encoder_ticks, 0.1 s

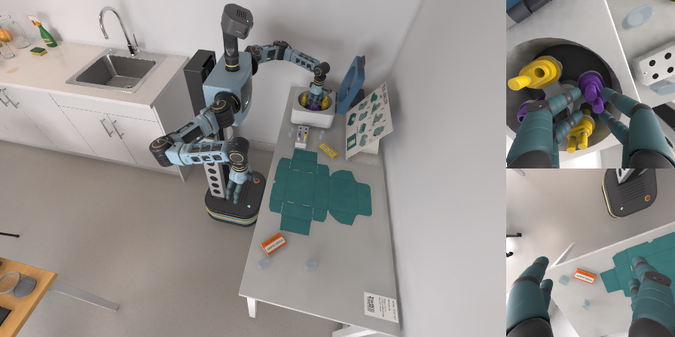R joints 99 128 -81 133 -83 106 115, 218 -471 272, 0 0 -100, 34 94 0, 112, tips 19 -66 131, 19 66 131, -19 66 131, -19 -66 131. L joints 55 67 -60 105 -103 91 -82, 452 332 136, -1 1 -100, -44 -90 0, 26, tips 19 21 131, 19 -21 131, -19 -19 131, -19 20 131. Torso joints 716. Base. Camera 403 -987 1094, -16 59 -79, 97 25 -1
3177,3508,1130,3560,1105,3252,3358,112,19,-66,131,19,66,131,-19,66,131,-19,-66,131,2672,2808,1365,3238,871,3083,1113,26,19,21,131,19,-21,131,-19,-19,131,-19,20,131,716,0,0,2048

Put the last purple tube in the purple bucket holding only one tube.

3177,3508,1130,3560,1105,3252,3358,112,19,-66,131,19,66,131,-19,66,131,-19,-66,131,2693,2810,1378,3249,887,3113,1121,25,19,20,131,19,-21,132,-19,-20,131,-19,21,131,716,0,0,2048
